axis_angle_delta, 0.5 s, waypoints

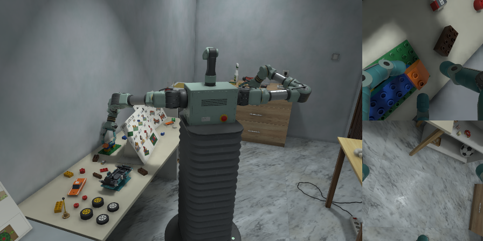R 347 -380 393, 51 30 -81, 70 -69 19, 142, tips 0 -82 147, 71 41 147, -71 41 147. L 358 641 79, -48 27 -83, -71 43 56, 52, tips 0 34 147, 30 -17 147, -30 -17 147. Base. Camera -1353 449 901, 91 -19 -37, -20 -98 2

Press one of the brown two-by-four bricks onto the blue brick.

right position: -0.1 0.0 0.0
left position: -2.8 1.6 1.7; rotation: -0.30 -0.37 -0.88 19.9; gripper: 6.2; thumb: 0.0 0.5 0.0; index: 0.4 -0.3 0.0; middle: -0.4 -0.3 0.0
base: 0.0 0.0 0.0
